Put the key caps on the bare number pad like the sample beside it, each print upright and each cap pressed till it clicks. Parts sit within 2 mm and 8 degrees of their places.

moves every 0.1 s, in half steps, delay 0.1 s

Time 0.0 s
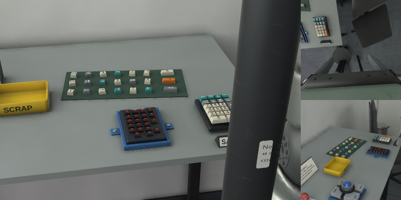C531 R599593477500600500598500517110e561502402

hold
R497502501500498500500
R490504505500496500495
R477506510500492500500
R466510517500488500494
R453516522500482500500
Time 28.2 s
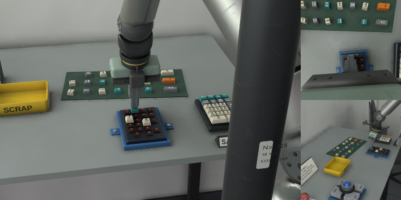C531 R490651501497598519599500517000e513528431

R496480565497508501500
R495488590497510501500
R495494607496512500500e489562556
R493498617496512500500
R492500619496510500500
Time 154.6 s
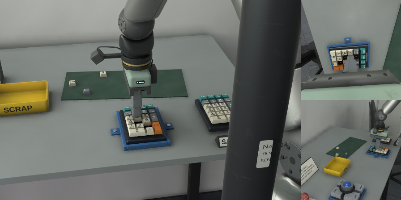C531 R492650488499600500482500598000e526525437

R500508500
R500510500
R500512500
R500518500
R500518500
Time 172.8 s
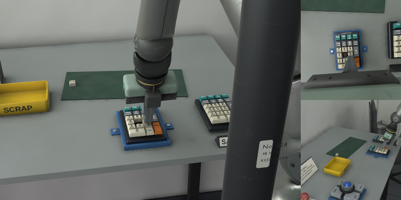C531 R499650481495596527598500519000e516518418

R500508500
R500510500
R500514500
R500518500
hold
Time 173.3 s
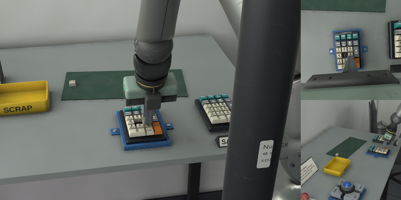C531 R499651481495596527598500519000e516518419

hold
R500514500
R500512500
R496506505
R489498511500500500526
R476492529500500500500
R463484546
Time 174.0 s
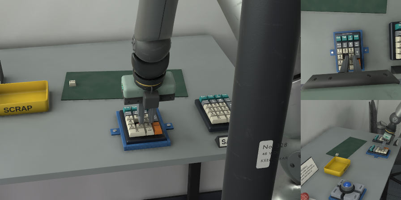C531 R498651482495596527598500519012e515519419

R446484561
R433488573
R425492587e454552529
R418496595e451564537
R412498599500500500500e454576546
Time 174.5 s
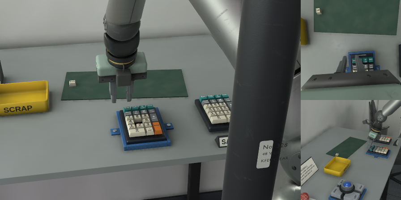C531 R482647500495596526598500519026e506527424

R411500601e460584553
R414500600499500502500e465594557
R418502595
R425504587
R436510576
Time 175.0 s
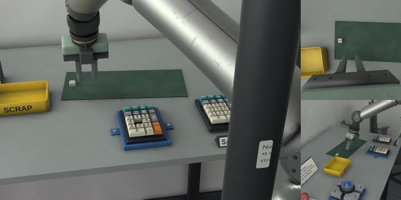C531 R457647529495597525598500519026e496552438

R451520560
R464528544
R479526526500498500500
R491520512
hold
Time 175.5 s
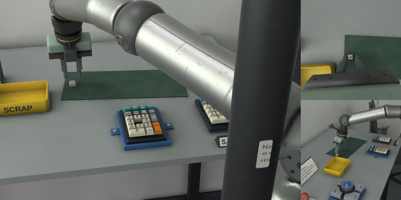C531 R446653542496597525598500519026e496580451

R499502502
hold
hold
R499512502
R497524501
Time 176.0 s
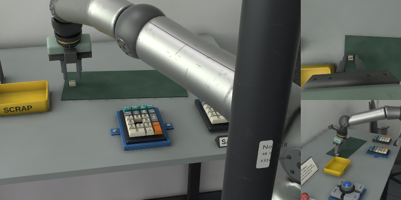C531 R446654542495597525598500519026e497582452

R500524500
R500514500
R500506500
R500504500
hold
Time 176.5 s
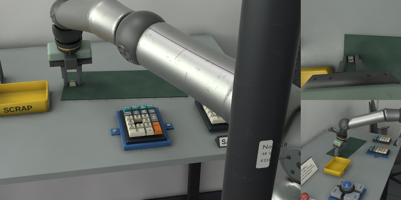C531 R446659542495597525598500519026e497586452

R500500500500500500488
R500500500
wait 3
R500500500500500500495
hold
hold
R500494500
R501488498500496500500
R507478492501486498500
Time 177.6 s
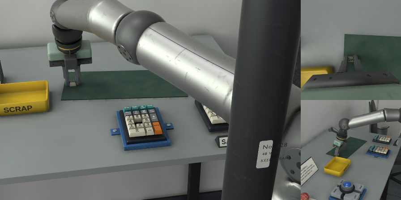C531 R446658542495597525598500519018e497585452

R515468482500476496500
R529464464496464494500
R542466448494454493500
R555472429493444495500
R565480416493436495500
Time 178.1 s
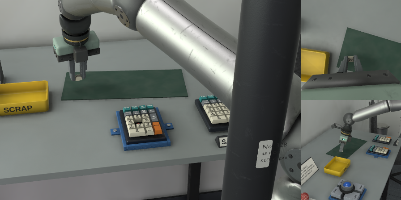C531 R452650535492597522589497545018e498564447

R576490405494430498500
R580498398494428500500
R583502397494426500500
R582502399495426502500e586430488
R578502404496432505500
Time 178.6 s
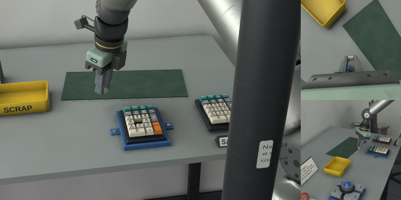C531 R472647509483598509542499591018e516534441

R571502412498440506500
R561504425500448506500
R549506440500458506500
R534506457499472504500
R521506474499482504500
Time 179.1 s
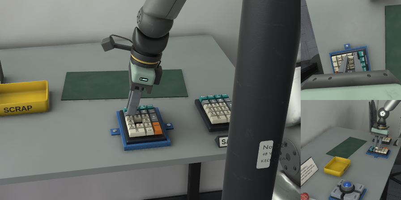C531 R490648486475597498489499599018e537522438

R509510488
R505512498
R500512500
R500508500
hold
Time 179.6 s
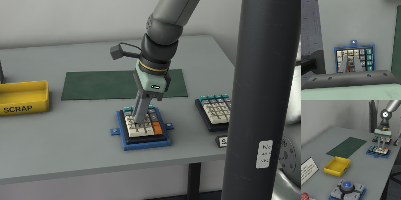C531 R493650483474596495481500598018e540523440

hold
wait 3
R500500500500500500510
R500500500500500500504
hold
hold
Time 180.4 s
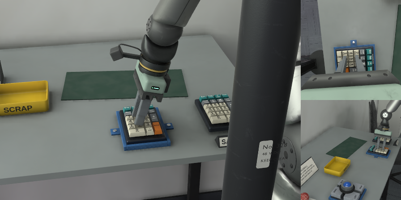C531 R493651483474596495481500598022e540523440

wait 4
R496496500
R489492500500500500478
hold
hold
R500502500
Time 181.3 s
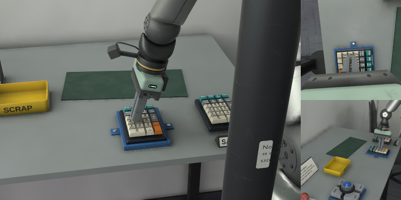C531 R491650483474597495481500598000e539522440

R500504500
R500508500
R500510500
R500512500
R500518500
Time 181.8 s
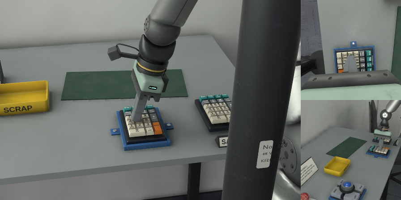C531 R491651483474596495481500598000e539523440

hold
hold
R498500499
R501480498499500497528
R508442495501500492500
